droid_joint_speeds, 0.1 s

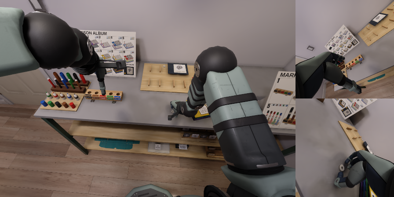R joints 115 2 -11 108 -13 33 -6, 522 -255 805, 6 0 -100, 100 0 6, 19, tips 14 17 91, 14 62 92, 5 36 62, -8 34 55. L joints 158 13 53 110 53 -19 3, 475 61 1153, 0 0 -100, -100 0 0, 81, tips 13 10 103, 18 -89 104, 3 -89 105, -11 -90 102. Torso joints 730. Base. Camera 129 -17 1458, 62 -13 -77, -21 -98 0

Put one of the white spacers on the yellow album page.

[-0.07, 0.01, 0.01, -0.04, 0.01, 0.03, 0.00, 0.76, 0.000, 0.000, 0.000, 0.000, 0.000, 0.000, 0.000, 0.000, 0.000, 0.000, 0.000, 0.000, 0.00, 0.00, 0.00, 0.01, 0.00, 0.00, 0.00, 0.00, 0.000, 0.000, 0.000, 0.000, 0.000, 0.000, 0.000, 0.000, 0.000, 0.000, 0.000, 0.000, 0.000, 0.000, 0.000, 0.00]
